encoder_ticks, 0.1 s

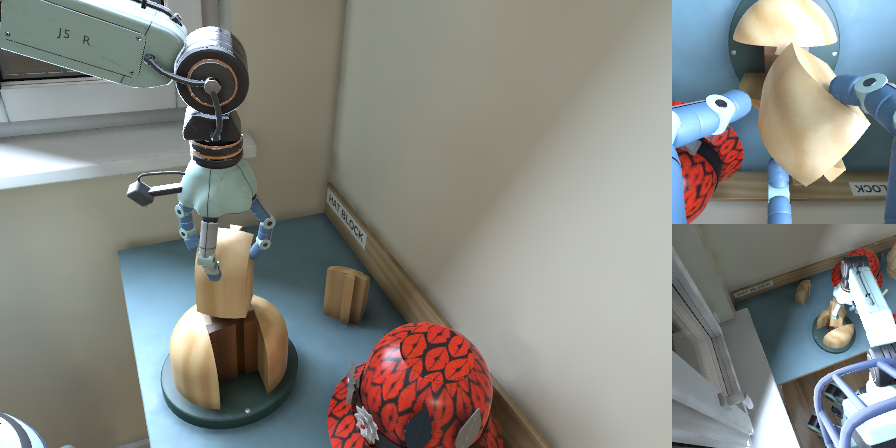R joints 50 -8 109 10 73 -76, 238 -249 255, 0 2 -100, 92 39 1, 67, tips 0 -34 145, 42 18 146, -40 17 146. Torso joints 159. Base. Camera -171 -589 685, 75 33 -57, 45 -89 9
2619,1951,3290,2160,2877,1187,67,0,-34,145,42,18,146,-40,17,146,159,0,0,2048

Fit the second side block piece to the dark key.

2691,1979,3273,2157,2876,900,52,0,-34,145,27,16,144,-25,15,143,159,0,0,2048
